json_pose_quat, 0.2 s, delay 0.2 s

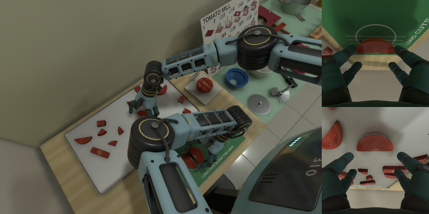R 494 88 904, -9 40 -91, -98 -21 0, 78, tips 19 -47 131, 19 47 131, -19 47 131, -19 -47 131. L 226 36 908, 0 60 -80, -100 0 0, 67, tips 18 41 131, 19 -42 131, -19 -36 131, -19 36 131. Base. Camera 247 207 1554, 31 -29 -90, -64 -76 2
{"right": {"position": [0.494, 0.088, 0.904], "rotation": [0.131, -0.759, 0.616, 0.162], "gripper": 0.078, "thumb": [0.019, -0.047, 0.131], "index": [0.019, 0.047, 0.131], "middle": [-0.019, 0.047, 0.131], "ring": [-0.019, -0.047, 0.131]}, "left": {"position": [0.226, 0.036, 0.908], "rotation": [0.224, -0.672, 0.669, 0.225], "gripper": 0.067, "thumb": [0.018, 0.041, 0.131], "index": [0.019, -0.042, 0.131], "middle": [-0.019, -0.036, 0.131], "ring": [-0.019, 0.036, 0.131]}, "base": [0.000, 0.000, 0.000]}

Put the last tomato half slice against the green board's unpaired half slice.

{"right": {"position": [0.495, 0.090, 0.878], "rotation": [0.133, -0.760, 0.615, 0.160], "gripper": 0.077}, "left": {"position": [0.225, 0.038, 0.889], "rotation": [0.225, -0.669, 0.672, 0.225], "gripper": 0.052, "thumb": [0.018, 0.038, 0.131], "index": [0.019, -0.036, 0.131], "middle": [-0.019, -0.035, 0.131], "ring": [-0.019, 0.035, 0.131]}}
